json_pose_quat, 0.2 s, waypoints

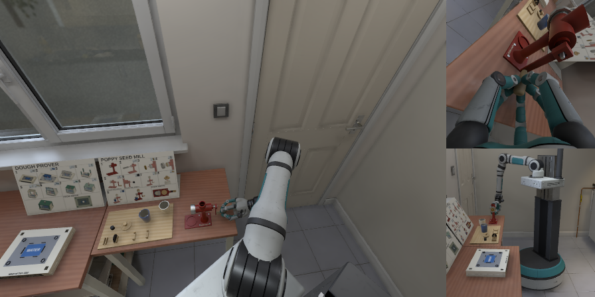R 420 -203 790, 57 69 -45, 76 -65 -3, 16, tips 0 -14 146, 14 -4 146, 9 13 146, -11 15 145, -16 -5 145. Base. Camera 7 131 1731, 58 -47 -67, -63 -78 0
{"arm": {"position": [0.420, -0.203, 0.790], "rotation": [0.231, -0.778, -0.348, -0.469], "gripper": 0.016, "thumb": [0.000, -0.014, 0.146], "index": [0.014, -0.004, 0.146], "middle": [0.009, 0.013, 0.146], "ring": [-0.011, 0.015, 0.145], "little": [-0.016, -0.005, 0.145]}, "base": [0.000, 0.000, 0.000]}

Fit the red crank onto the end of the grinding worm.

{"arm": {"position": [0.419, -0.197, 0.788], "rotation": [0.260, -0.774, -0.330, -0.475], "gripper": 0.002, "thumb": [0.000, 0.007, 0.133], "index": [-0.013, 0.003, 0.127], "middle": [-0.009, -0.015, 0.120], "ring": [0.002, -0.010, 0.128], "little": [0.008, 0.009, 0.126]}}
